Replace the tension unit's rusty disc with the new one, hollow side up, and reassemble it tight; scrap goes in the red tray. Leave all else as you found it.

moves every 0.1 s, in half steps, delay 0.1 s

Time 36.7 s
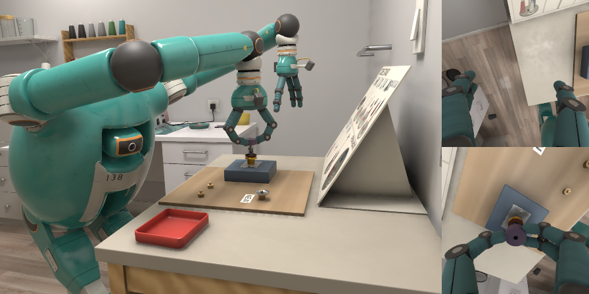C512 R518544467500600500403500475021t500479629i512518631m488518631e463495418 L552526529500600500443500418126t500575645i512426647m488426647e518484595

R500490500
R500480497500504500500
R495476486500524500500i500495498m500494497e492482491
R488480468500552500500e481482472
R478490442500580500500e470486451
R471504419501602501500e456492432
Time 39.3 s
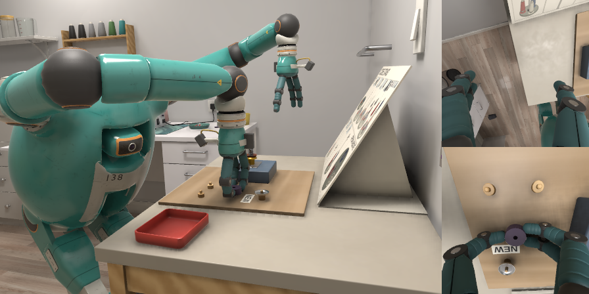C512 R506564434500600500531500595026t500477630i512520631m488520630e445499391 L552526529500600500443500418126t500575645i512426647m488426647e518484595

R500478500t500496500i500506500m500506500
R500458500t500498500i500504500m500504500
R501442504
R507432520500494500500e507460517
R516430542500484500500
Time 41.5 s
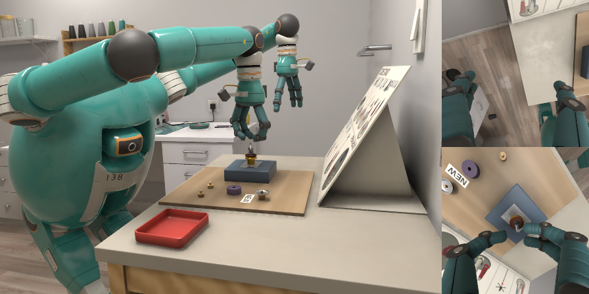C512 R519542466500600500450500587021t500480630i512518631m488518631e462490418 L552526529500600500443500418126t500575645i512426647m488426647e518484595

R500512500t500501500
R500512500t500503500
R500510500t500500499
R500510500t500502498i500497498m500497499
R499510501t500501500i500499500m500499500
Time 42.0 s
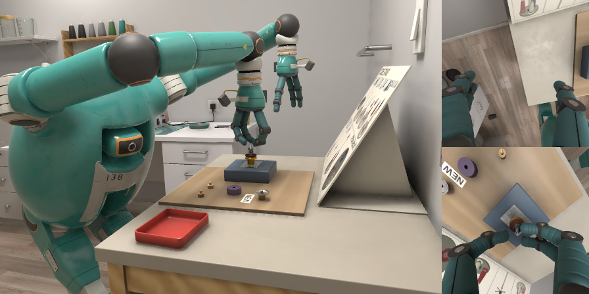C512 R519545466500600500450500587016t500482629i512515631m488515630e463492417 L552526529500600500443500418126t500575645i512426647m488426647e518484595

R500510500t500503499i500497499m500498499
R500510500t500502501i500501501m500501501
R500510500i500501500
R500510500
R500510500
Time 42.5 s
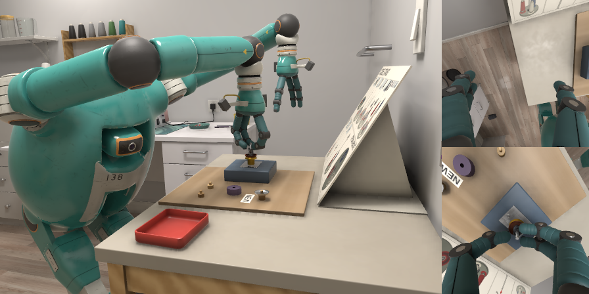C512 R519548467500600500450500587013t500484629i512514631m488514631e463494417 L552526529500600500443500418126t500575645i512426647m488426647e518484595

R500510500
R500510500
R500510500
R500510500
R500512500
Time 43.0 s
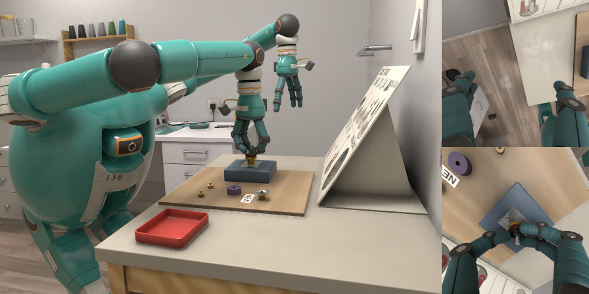C512 R519551467500600500450500587013t500485629i512515630m488514631e463495416 L552526529500600500443500418126t500575645i512426647m488426647e518484595

R500510500
R500500500
Ri500500501
hold
hold
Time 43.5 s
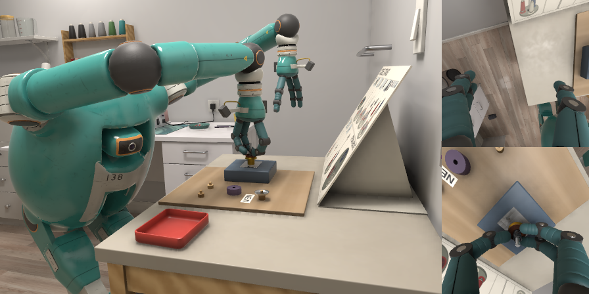C512 R519551467500600500450500587013t500485629i512514630m488514631e463496416 L552526529500600500443500418126t500575645i512426647m488426647e518484595

hold
hold
R500498497t500505500i500495500m500495500
R500496497
Ri500495500m500495500
R500498500500498500500t500504500i500495500m500495500
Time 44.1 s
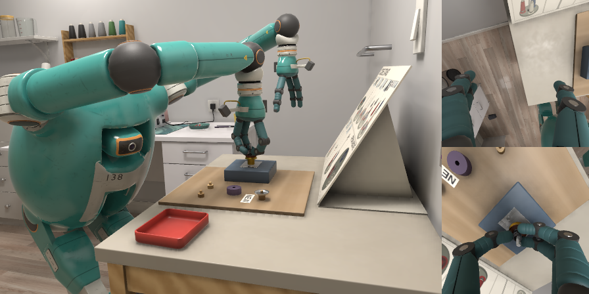C512 R519551466500600500450500587005t500488629i512511631m488511631e463496416 L552526529500600500443500418126t500575645i512426647m488426647e518484595

R500500500t500499500i500499500m500495500
Rt500498500m500494500
R500500500500498500500t500501498i500498498m500499498
Rt500504498i500497498m500499498
R501488499500500500500t500503499i500498499m500501499
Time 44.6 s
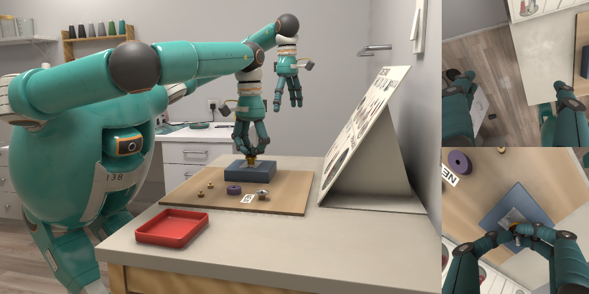C512 R519551466500600500449500586003t500489629i512509630m488508631e463495416 L552526529500600500443500418126t500575645i512426647m488426647e518484595

R500476500500502500500t500502499m500500499
R500464500i500498499m500499499
R499458499500502500500t500502499i500497499m500498499
R493462495
R484474488
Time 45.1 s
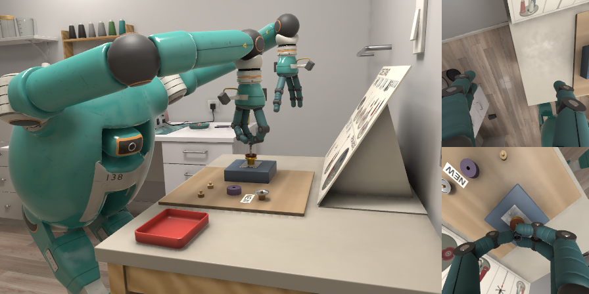C512 R518542466500600500450500587002t500489629i512508631m488508630e462491417 L552526529500600500443500418126t500575645i512426647m488426647e518484595

R465492469m500498499
R446510454e462500435
R430530442e450506422
R425540436
R431546440t500503499
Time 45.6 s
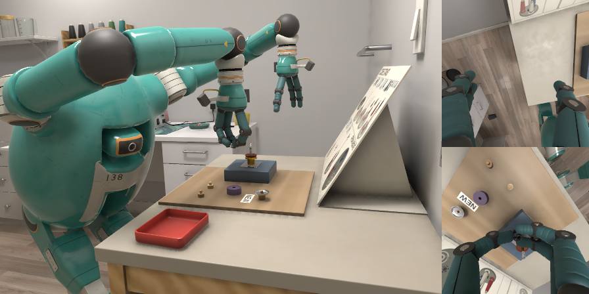C512 R503546454500600500450500587002t500489629i512508631m488508630e451492400 L552526529500600500443500418126t500575645i512426647m488426647e518484595

R442546452
R464540471499500501500m500497499
R484530488
R495516497
Ri500497499
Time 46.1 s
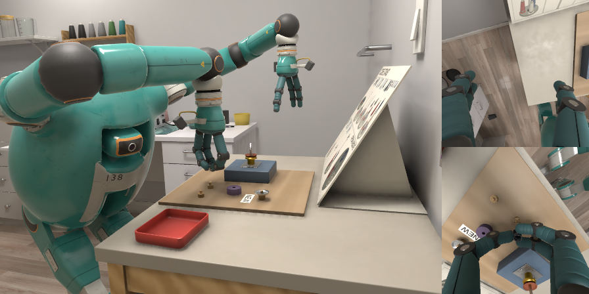C512 R494555447500600500450500587001t500490629i512508631m488508631e444497391 L552526529500600500443500418126t500575645i512426647m488426647e518484595

hold
hold
hold
Rt500504498i500496498
hold
R503502500
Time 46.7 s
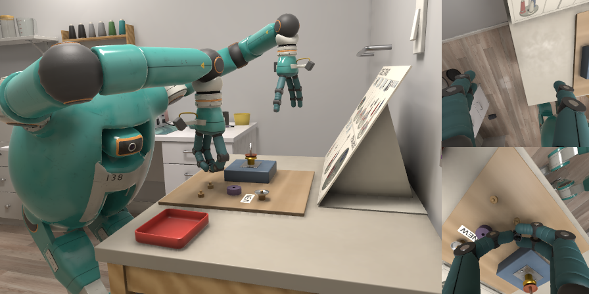C512 R494555446500600500450500587001t500490629i512508631m488508631e444497391 L552526529500600500443500418126t500575645i512426647m488426647e518484595

hold
hold
hold
R499502499
R496506498
R496510498
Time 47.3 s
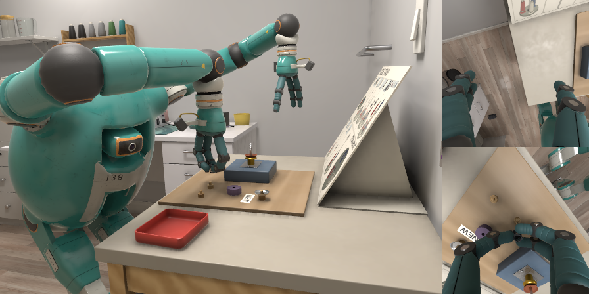C512 R495555446500600500450500587001t500490629i512508631m488508631e444498391 L552526529500600500443500418126t500575645i512426647m488426647e518484595

R497510500
R497510500
R497512500
R497512500
R500512500
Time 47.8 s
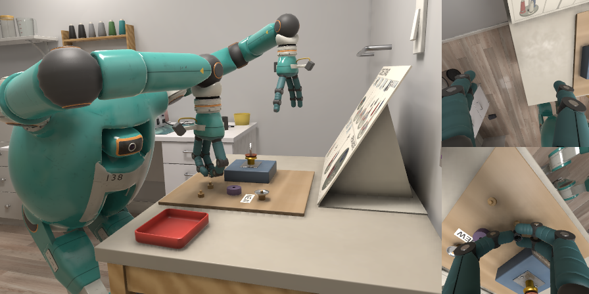C512 R494558446500600500450500587001t500490629i512508631m488508631e444500391 L552526529500600500443500418126t500575645i512426647m488426647e518484595

R500510500
R500510500
R500512500
R500512500
R500510500
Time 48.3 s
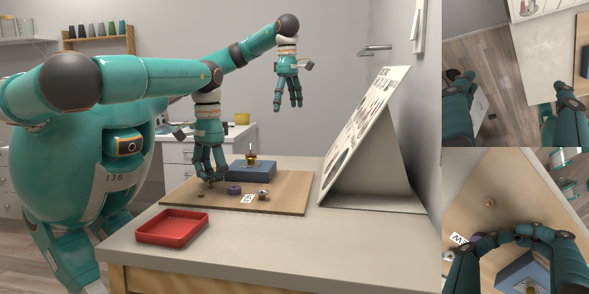C512 R494561446500600500450500586001t500490629i512508631m488508631e444501390 L552526529500600500443500418126t500575645i512426647m488426647e518484595

hold
hold
hold
Rt500502499i500498499m500498499
Rt500499500i500499500m500499500
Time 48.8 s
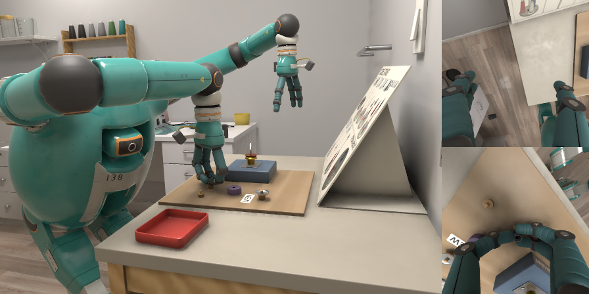C512 R494562446500600500450500586001t500490629i512508631m488508631e444502390 L552526529500600500443500418126t500575645i512426647m488426647e518484595

R500500500500498500500t500498500i500502500m500502500
R500498500t500497500i500503500m500503500
R500488500t500497500i500505500m500505500e496486498
R501474501500502500500t500492500i500509500m500510500
R505460506t500485500i500517500m500517500
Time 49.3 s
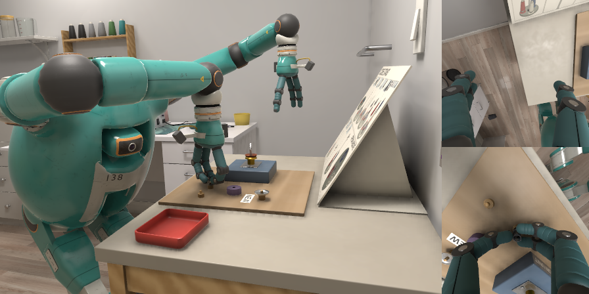C512 R494560446500600500449500586008t500486629i512511631m488511631e444499391 L552526529500600500443500418126t500575645i512426647m488426647e518484595

R515452514t500487500i500514500m500514500
R535444531
R555440547
R570446561
R577452566e556470584
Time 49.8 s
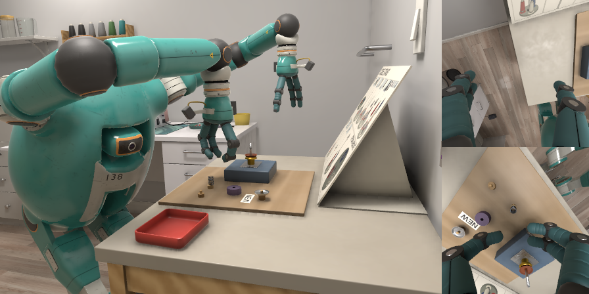C512 R503546454499600500450500587037t500472629i512526631m488526631e453493402 L552526529500600500443500418126t500575645i512426647m488426647e518484595

R571466560
R559480549
R538498531
R519512515
R507512505
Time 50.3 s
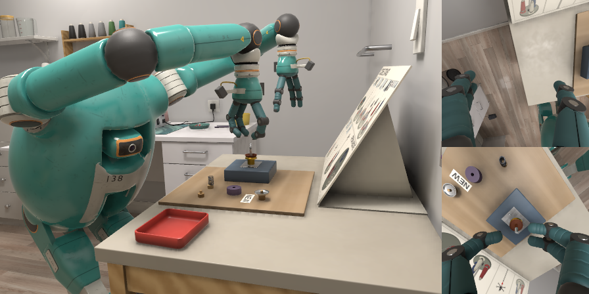C512 R518541467499600500450500587037t500472629i512526631m488526631e462491418 L552526529500600500443500418126t500575645i512426647m488426647e518485595

hold
hold
hold
R500510500
R500520500
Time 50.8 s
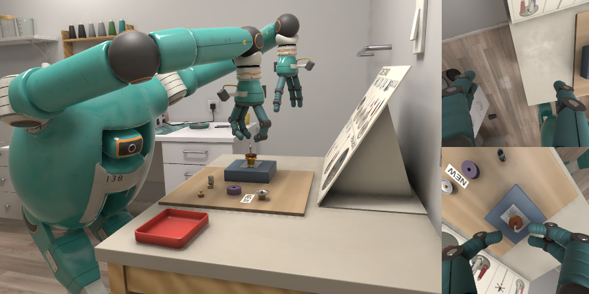C512 R518543467500600500450500587037t500472629i512526631m488526631e463491418 L552526529500600500443500418126t500575645i512426647m488426647e518485595

R500534500
R500542500
R500538500
R500526500
R500512500
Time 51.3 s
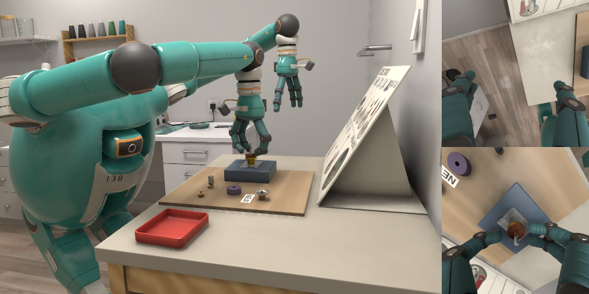C512 R518551467500600500450500587037t500472629i512526631m488526631e463496417 L552526529500600500443500418126t500575645i512426647m488426647e518485595

R500504500
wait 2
Rt500508500i500495500m500495500
hold
Ri500495500m500495500
Ri500495500m500495500
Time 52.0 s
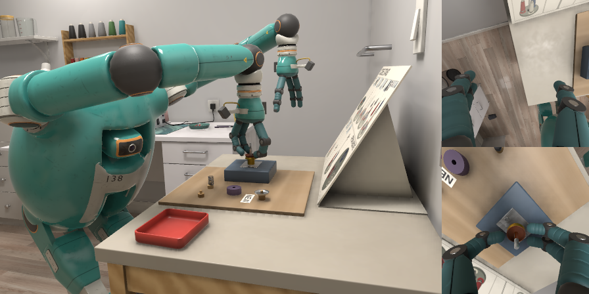C512 R518552467500600500450500586027t500478630i512523631m488523631e463497417 L552526529500600500443500418126t500575645i512426647m488426647e518485595

Ri500495500m500495500
Ri500495500m500495500
Rt500502500i500495500m500495500
Rt500498500i500499500m500499500
Rt500501499i500499499m500499499
Rt500502498i500498498m500498498
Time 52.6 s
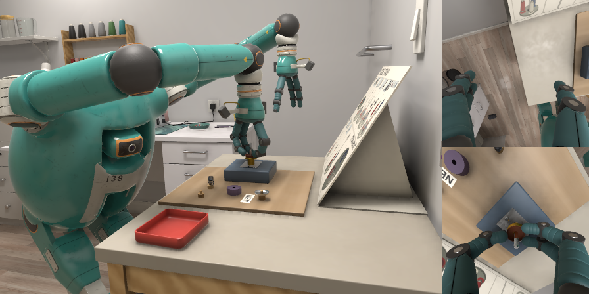C512 R518552467500600500450500586021t500479630i512517631m488517631e463497417 L552526529500600500443500418126t500575645i512426647m488426647e518485595

R500496500
R500484500t500503499i500497499m500496499
R501472499m500496499e498480504
R501460499t500504499i500496499e497474505
R500456497i500495498m500495498e493474501
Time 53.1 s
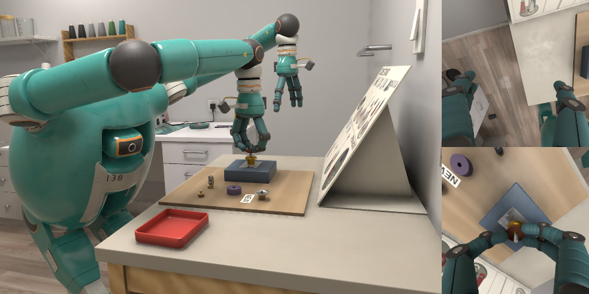C512 R518548467500600500450500586020t500480629i512517631m488517631e463495417 L552525529500600500443500418126t500575645i512426647m488426647e518484595

R498462494t500505498m500494498e493480498
R490468480
R477478459500504500500
R466488437500508500500
R455496419500514500500
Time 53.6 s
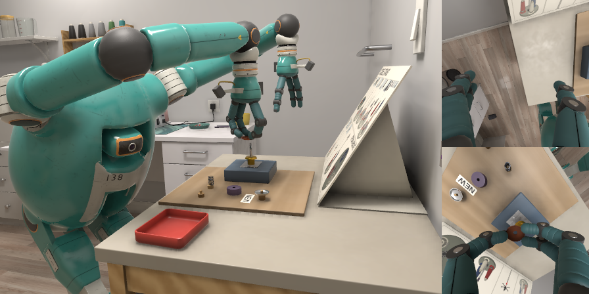C512 R514539459500600500452500588019t500480630i512516631m488517631e458490410 L552526529500600500443500418126t500575645i512426647m488426647e518484595

R451500408500520500500e440498420
R448506405501526501500e434500422
R448508405501532501500e428500427
R449512406500536500500
R449514406499544501500
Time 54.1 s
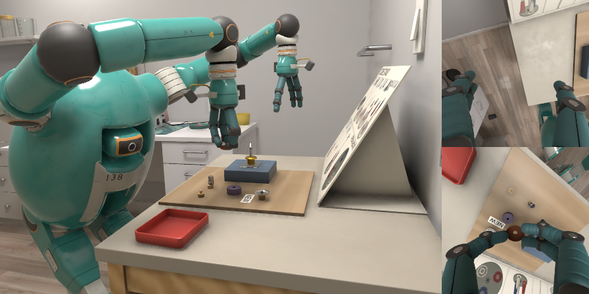C512 R501540436500600500473500596019t500480630i512516631m488517631e444490393 L552526529500600500443500418126t500575645i512426647m488426647e518484595

R449516406500550503500
R449518406501550501500
R449520406500546500500e422504460
R451524408500540500500e423502467
R452530409500534500500e424508471
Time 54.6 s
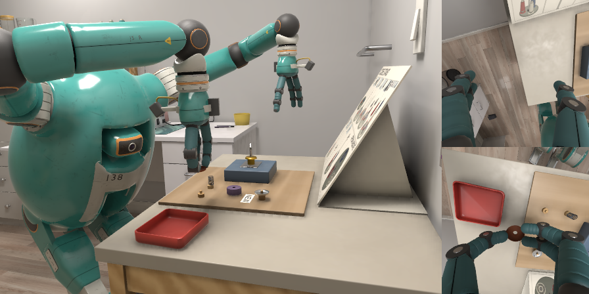C512 R486546408500600500520500598019t500480630i512516631m488517631e418492377 L552526529500600500443500418126t500575645i512426647m488426647e518484595

R456534416499528501500e432510477
R462536427499522501500
R473536449500516500500
R486530472500510500500
R495518491499506501500
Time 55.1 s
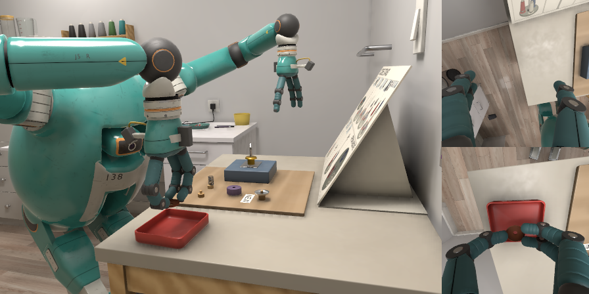C512 R477554392500600500537500593019t500480630i512516631m488517631e406495373 L552526529500600500443500418126t500575645i512426647m488426647e518484595

R499508499
hold
hold
R502506506
R505516512
R505530512
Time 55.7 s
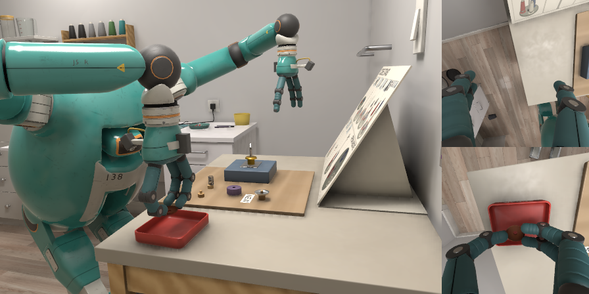C512 R477557392500600500539500592019t500480630i512516631m488517631e406497373 L552526529500600500443500418126t500575645i512426647m488426647e518484595

R502538506
R500536503501500499500
R500526500
R500512500
Rt500506496
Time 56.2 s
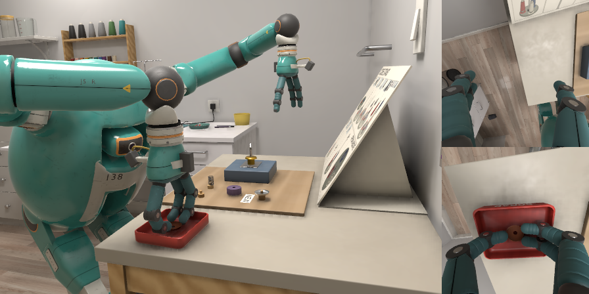C512 R478565393500600500539500592019t500480630i512516631m488517631e406500372 L552526529500600500443500418126t500575645i512426647m488426647e518484595

hold
R500500500
Rt500505497i500497499m500496498
Rt500502499i500499499m500499499
Rt500499500i500501500m500501500
